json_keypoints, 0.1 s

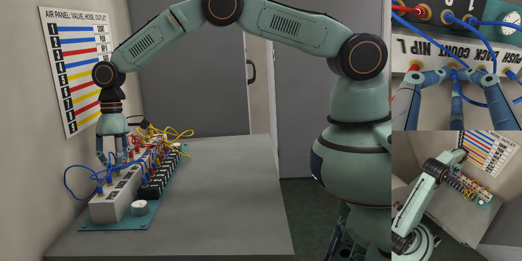R 653 134 942, 4 17 -98, 33 93 17, 7, tips 0 -18 146, 8 4 145, -7 5 145. Base. Camera 253 1000 1271, 18 -95 -26, -98 -16 -11
{"arm": {"points": [649.1, 113.6, 1060.2, 649.1, 121.3, 939.6, 657.9, 146.6, 944.3], "thumb": [0.0, -18.0, 145.7], "index": [7.6, 4.1, 144.8], "middle": [-6.7, 4.6, 145.4]}, "base": [0.0, 0.0, 0.000]}

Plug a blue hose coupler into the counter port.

{"arm": {"points": [649.0, 114.5, 1054.1, 650.1, 125.7, 934.3, 656.6, 144.2, 937.7], "thumb": [0.0, -4.9, 139.6], "index": [-6.6, -4.0, 135.5], "middle": [8.5, -4.8, 134.8]}}
